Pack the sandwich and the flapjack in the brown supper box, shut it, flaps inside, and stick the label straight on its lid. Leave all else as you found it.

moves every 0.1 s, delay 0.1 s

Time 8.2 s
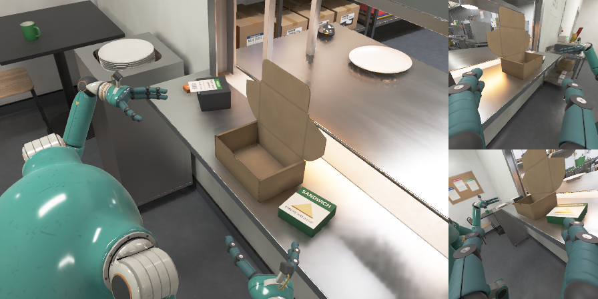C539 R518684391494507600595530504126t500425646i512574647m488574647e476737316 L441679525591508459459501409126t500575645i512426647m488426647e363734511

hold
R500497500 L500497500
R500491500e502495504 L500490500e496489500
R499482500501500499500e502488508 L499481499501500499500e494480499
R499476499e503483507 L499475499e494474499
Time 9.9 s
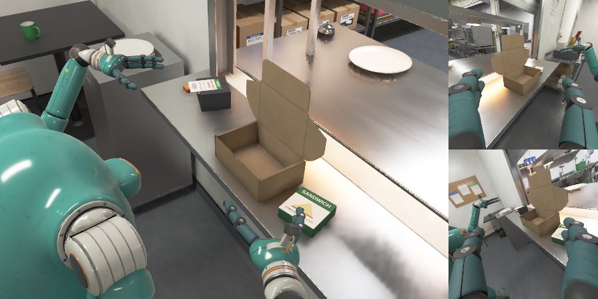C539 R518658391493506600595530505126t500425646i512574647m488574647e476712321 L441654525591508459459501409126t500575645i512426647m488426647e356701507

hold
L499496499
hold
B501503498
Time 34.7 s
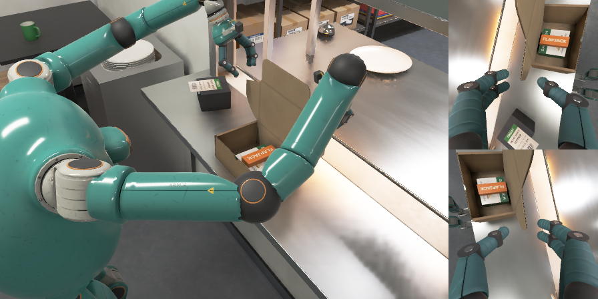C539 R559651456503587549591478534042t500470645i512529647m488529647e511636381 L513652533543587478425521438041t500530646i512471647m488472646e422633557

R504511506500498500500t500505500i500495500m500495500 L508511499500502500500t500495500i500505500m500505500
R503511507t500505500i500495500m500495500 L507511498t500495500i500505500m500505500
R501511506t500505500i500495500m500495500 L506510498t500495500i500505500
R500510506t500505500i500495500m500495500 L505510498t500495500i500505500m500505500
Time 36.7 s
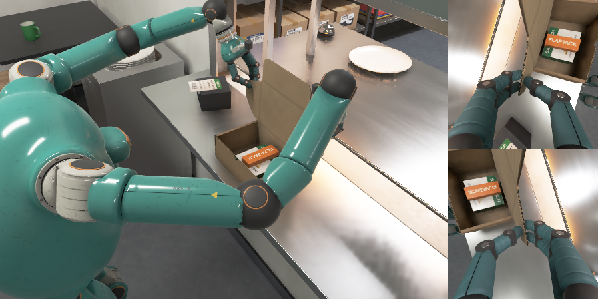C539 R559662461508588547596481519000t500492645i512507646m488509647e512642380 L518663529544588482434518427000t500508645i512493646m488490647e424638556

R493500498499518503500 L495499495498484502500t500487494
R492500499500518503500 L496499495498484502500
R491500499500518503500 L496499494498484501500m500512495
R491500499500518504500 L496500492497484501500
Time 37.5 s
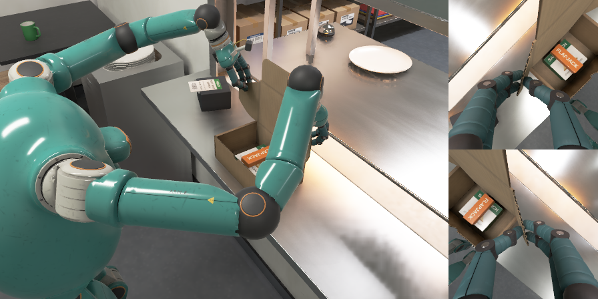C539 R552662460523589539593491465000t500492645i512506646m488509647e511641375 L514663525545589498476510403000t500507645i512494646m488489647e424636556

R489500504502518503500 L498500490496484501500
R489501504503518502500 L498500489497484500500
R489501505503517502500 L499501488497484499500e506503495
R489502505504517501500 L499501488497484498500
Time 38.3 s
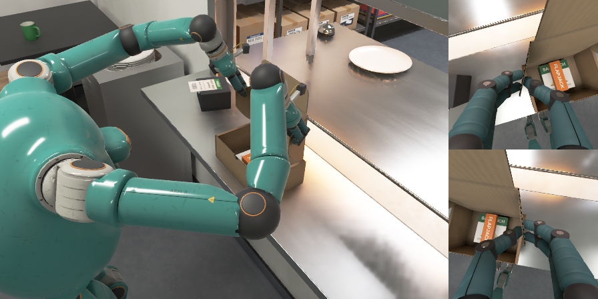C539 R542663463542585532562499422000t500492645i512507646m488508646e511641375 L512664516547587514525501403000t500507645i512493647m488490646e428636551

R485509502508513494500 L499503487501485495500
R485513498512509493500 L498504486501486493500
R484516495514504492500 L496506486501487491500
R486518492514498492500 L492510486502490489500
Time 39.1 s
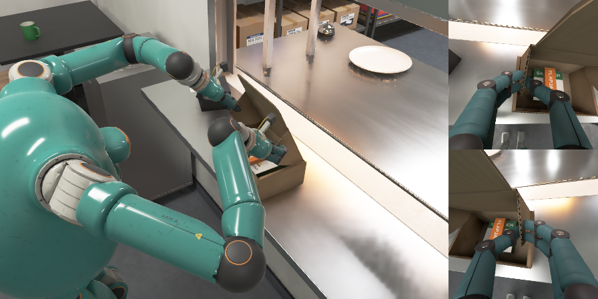C539 R532673459557557558563515424000t500491645i512506646m488507646e501651351 L504673507566570526546491411000t500507646i512493646m488491647e426645554

R498512494504491495500 L490513498501508498500
R500507496 L495508500501505500500i500508497m500511495
Ri500494498m500493497
L499503501
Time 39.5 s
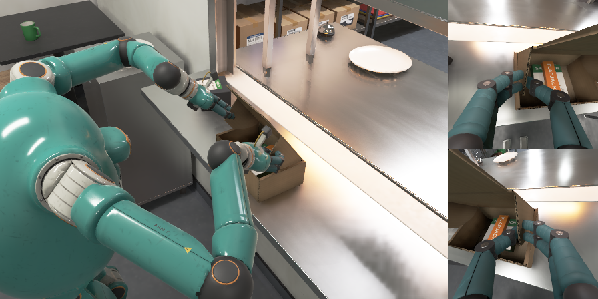C539 R530675458555552565569514429000t500490646i512505645m488506645e497651346 L502676506570568522538490408000t500508646i512494646m488493646e422648557

hold
Lt500490495i500505498m500506497
Lt500496499i500502500m500502499
Lt500501500i500499500m500499500
Lt500502500i500498500m500498500
Lt500503499i500497500m500496500
L500501501500500501500t500503499i500495500m500495500
Lt500512499i500488500m500488500
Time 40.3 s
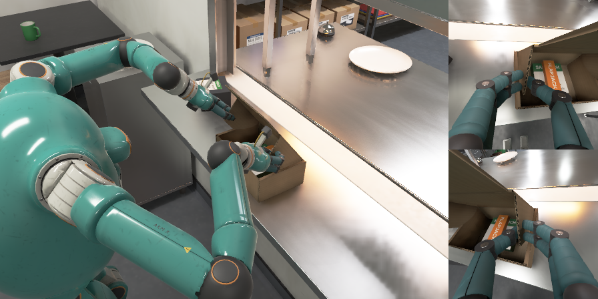C539 R530675458555552565569514429000t500490646i512505645m488506645e497651346 L501677506570569522538490408004t500512646i512491646m488490646e422648557

Lt500516499i500487500m500488500
Lt500510499
Lt500503500
hold
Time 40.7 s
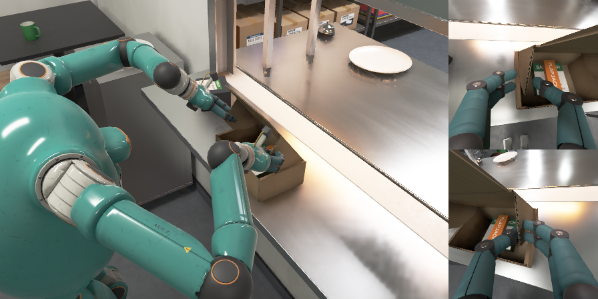C539 R530675458555552565569514429000t500490646i512505645m488506645e497651345 L501676507569569521538490408030t500525645i512479646m488478646e422648557

hold
L499499499
Rt500515493i500495498m500494498 L492494494499500501500
L485488488500500503500i500499500
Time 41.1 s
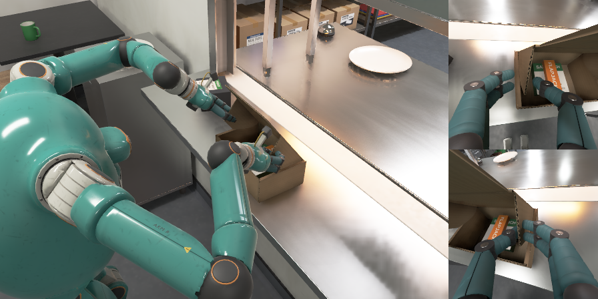C539 R530675458555552565569514429000t500490646i512505645m488506646e497651345 L500675506569569521538490408029t500524646i512478646m488477646e422647557

L483483486504504505500
L486481486509509506500
L490483489511511506500
L492485490512512507500
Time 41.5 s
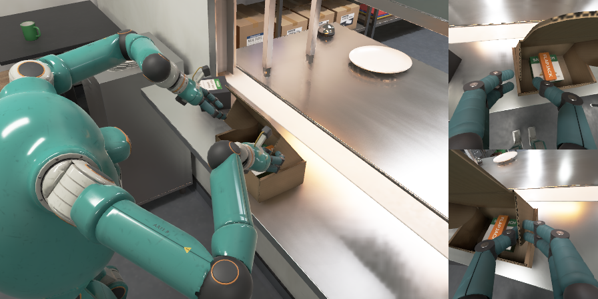C539 R530675458555552565569514429000t500491646i512506645m488507646e497651345 L493668500566572522528503404030t500524646i512477646m488477646e425639555

L493485491512512507500
L494485491511512506500
L495485491511512506500
L497485490512512506500e504476492
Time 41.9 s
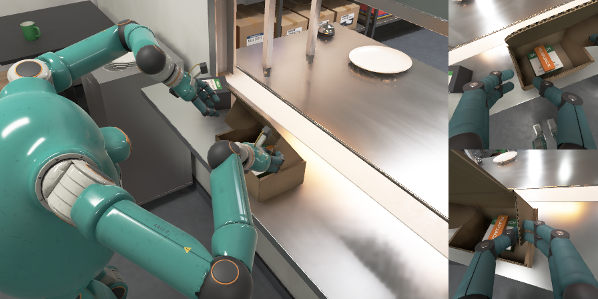C539 R530675458555552565569514429000t500491646i512506645m488507646e497651345 L490661496563574523509522403030t500524646i512477646m488477646e427630552

L498485490512512506500e502470491
L499484490511512506500e502473490
L501484490511512506500e504479489
L503484489512512505500
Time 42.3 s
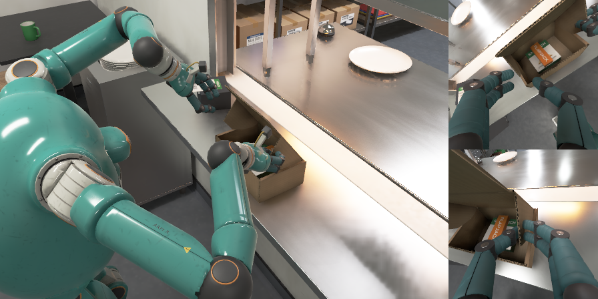C539 R530675458555552565569514429000t500491646i512506645m488507646e497651345 L490654492561575525489539409030t500524646i512477646m488477646e429619547

L505483488512513505500
L506483488511512506500
L507483488511512506500
L508483488512512505500
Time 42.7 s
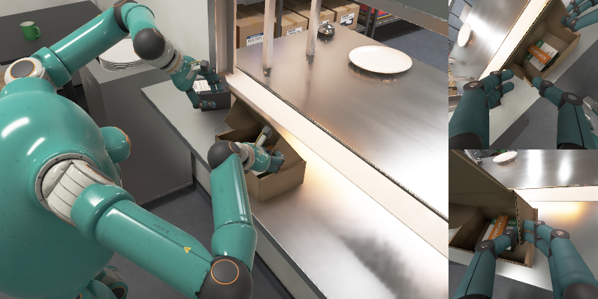C539 R530675458555553565569514429000t500491646i512506645m488507646e497651345 L492647487560576527469553421030t500524646i512477646m488477646e431612541

L508484488512512505500e502478483
Rt500515492i500496499m500493497 L509486488512512506500e500475482
L511488489511512506500e501480482
L513493489511512505500e505490483
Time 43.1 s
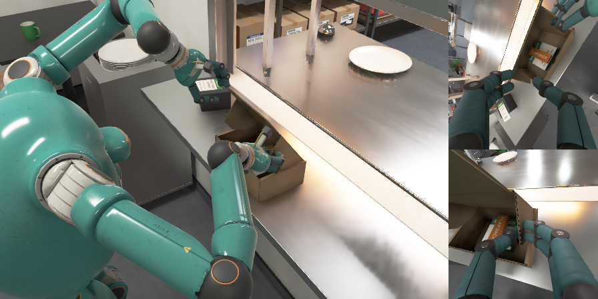C539 R530675458555552565569514429000t500491645i512506646m488507646e497651345 L496641481558575530451562439030t500524646i512477646m488477646e432602533

L515497489511512505500
L517500489511512505500
L515501492509510504500
L511502494507507503500
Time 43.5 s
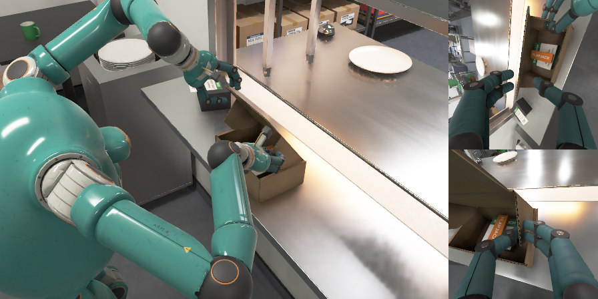C539 R530675458555553565569514429000t500491645i512506646m488507646e497651345 L502640477558575532437566460030t500524646i512477646m488477646e435601526

hold
L502500499501501500500
hold
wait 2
Rt500522488i500490496m500487494 L506503503t500495500i500504500m500504500
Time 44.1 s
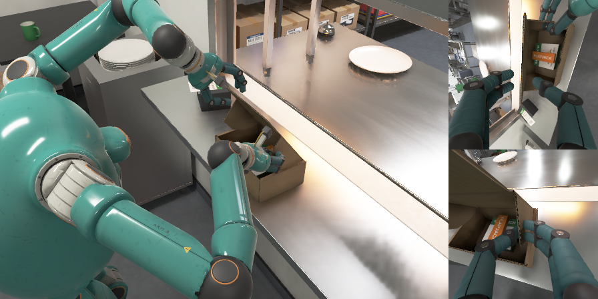C539 R530675458555553565569514429000t500491645i512506646m488507646e497651345 L504640476558574533435567464030t500524646i512477646m488477646e436601524

Rt500527484i500486494m500483492 L513507506
Rt500527483i500485493m500483491 L516512508500499500500t500495500i500504500m500504500
L516515508t500495500i500504500m500504500
L514515508t500495500i500504500m500504500
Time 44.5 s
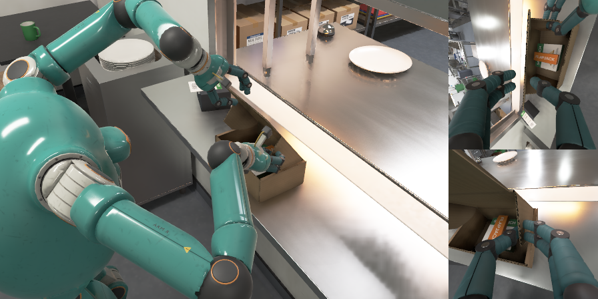C539 R530675458555553565569514429000t500492645i512506645m488507646e497651346 L509644479558574533435567463021t500519646i512481646m488481646e438604524

L510512506t500495500i500504500m500504500
L505506503t500495500i500504500m500504500
R501501499500499500500 Lt500501500i500504500m500504500
Lt500502500i500504501m500504501
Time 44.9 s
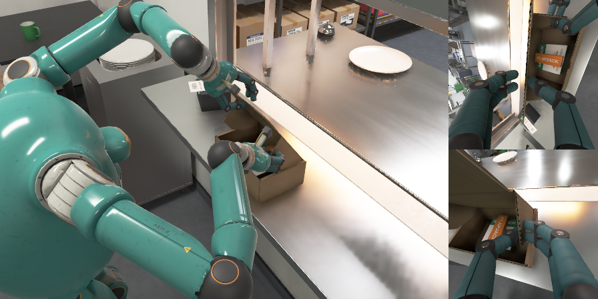C539 R530675458555552565569514429000t500492645i512506645m488507646e497651345 L512648481558574533435567463011t500514646i512485646m488485646e439606525

Li500504500m500504500
L501501500i500505500m500505500
Li500506500m500506500
L499503498502500497500i500505500m500505500
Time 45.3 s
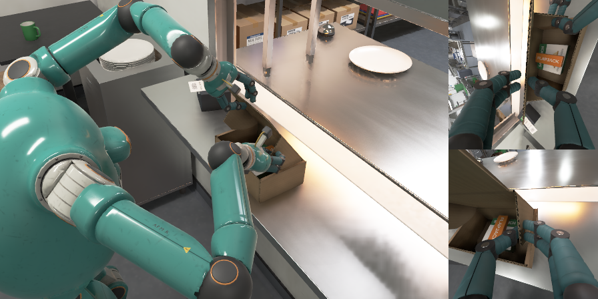C539 R530675458555552565570514430000t500492645i512506645m488507646e497651345 L513648481558574533435567463009t500516646i512490647m488490647e439607525

L497505497504500493500i500505500m500505500
L495508495507500489500t500492498i500504498m500504498
L495510495509500486500t500496500i500502500m500502500
R501501500 L494511495509500485500t500495500m500501500
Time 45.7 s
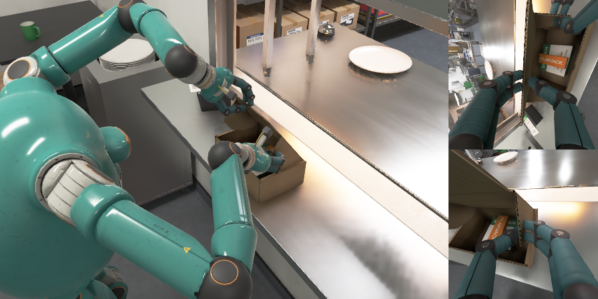C539 R530675458555552565570514430000t500492645i512506645m488507646e497651345 L511650480567563538445577469001t500513645i512495646m488495646e439607524

L494512495509500485500t500496498i500505498m500505498
L494513496509500485500t500487493i500513494m500513494
L495514496509500485500t500479488i500520489m500520489e507501484
L495516497509500486500t500479488i500521489m500521489e507497477
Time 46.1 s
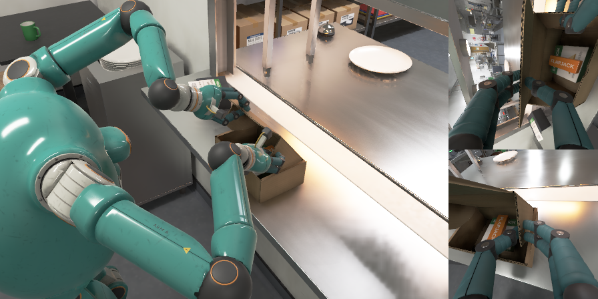C539 R531676458555553565570514430000t500492645i512506645m488507646e497651345 L509654478580540545465592480000t500509644i512494647m488494647e441607519

Rt500527483i500486495 L495518497508500487500i500521489e507497474
L496519498506499490500m500521489e506498474
L498518499504499493500e505499477
L500513500502500497500e503500487
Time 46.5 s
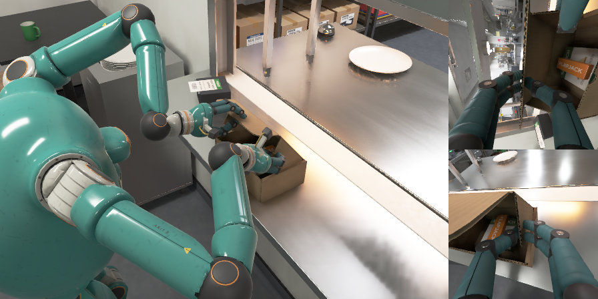C539 R531676458555552565570514430000t500492645i512506646m488507646e497651345 L507659477585519548484598490000t500508643i512494646m488494646e444606508

hold
hold
hold
hold
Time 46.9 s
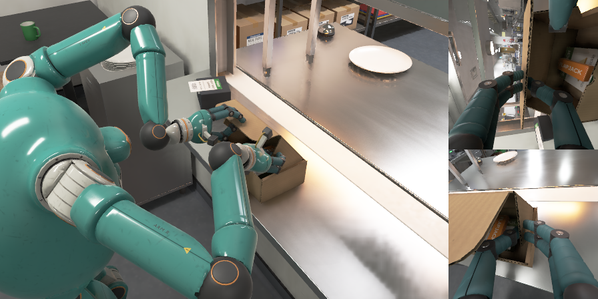C539 R531676458555552565570514430000t500492645i512506646m488507646e497651345 L507661476586516548486599492000t500509644i512495646m488495646e444606507

hold
R500498500
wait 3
Rt500514492i500492497m500491496 L500500501e498496499
Rt500501500i500499500m500499500 L499497502e496491497
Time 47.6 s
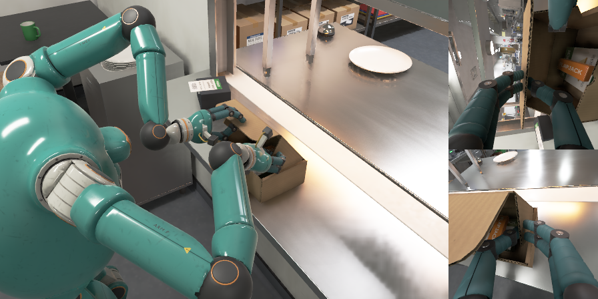C539 R531676458555552565570514430000t500492645i512506646m488507646e497651345 L507661477586516548486599492000t500509644i512495646m488495646e444605506

Rt500499500i500501500m500501500 L499496502e495488497
R498499498500500501500t500498500i500503500m500503500 L499497502e496490496
R491493495500499504500t500497499i500504500m500504500 L499498501
R486488490499498508500t500496499i500507500m500506500
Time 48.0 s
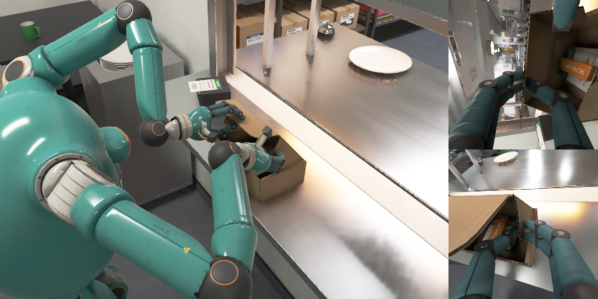C539 R529674457553553566570516430004t500488646i512509646m488510646e496649344 L507659477586517548485599491000t500509644i512495646m488495646e442601505

R499491479493498510500t500496499
R517495471487499509500t500497500
R532498477485500509500
R541500490484500508500
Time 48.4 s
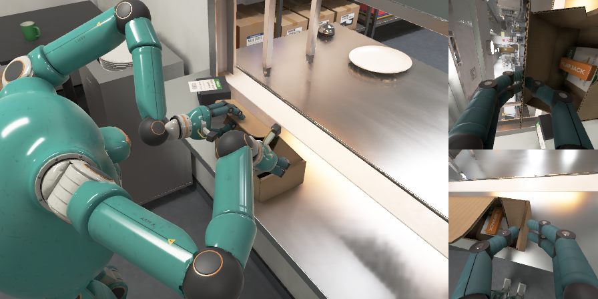C539 R534671447544569557568515429013t500484645i512514646m488514646e493637341 L506659477586517548485599491000t500509644i512495646m488495646e442601505

R546502506484500507500
R546502519485500507500
R542504530487501506500
R535507538488501504500
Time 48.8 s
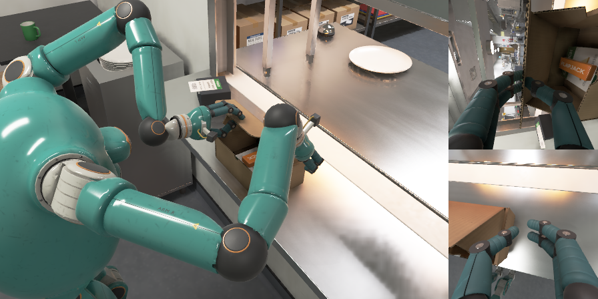C539 R554672453535585540567507426013t500484645i512515646m488514646e506643362 L506659477586517548485598491000t500509644i512495646m488495646e442601505

R520512545491501502500
R507514549494501501500
R496516550
R490516549499500499500
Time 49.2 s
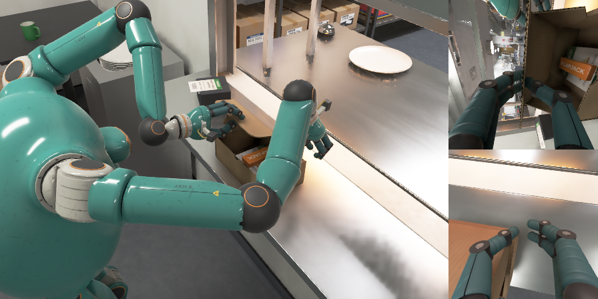C539 R558678473532589531567502425013t500484645i512515646m488514646e512645387 L507659477586517548485598491000t500509644i512495646m488495646e442601505

R487517548499500498500
R488516547
R490513538
R493509527
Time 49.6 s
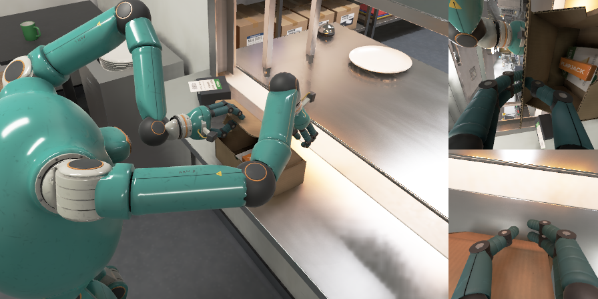C539 R554685492533589530567500426013t500484645i512515646m488514646e511648405 L507659477586517548485598491000t500509644i512495646m488495646e442601505

R496505514
hold
hold
hold
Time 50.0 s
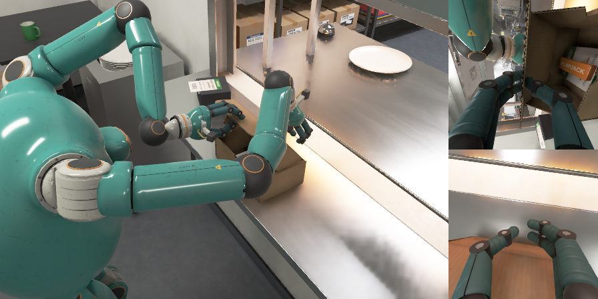C539 R553686496534589530567500425013t500484645i512515646m488514646e511648408 L507659477586517548485598491000t500509644i512495646m488495646e442601505

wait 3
R501501501
R501502501
hold
hold
